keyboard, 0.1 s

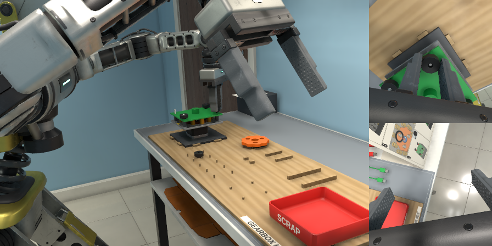R 108 90 403, 41 83 -38, -68 0 -73, 110. L 76 269 1123, 0 100 0, -46 0 -89, 25. Base. Camera 378, -2 27 96, 100 8 0

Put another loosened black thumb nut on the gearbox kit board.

L> r1 q12 x10
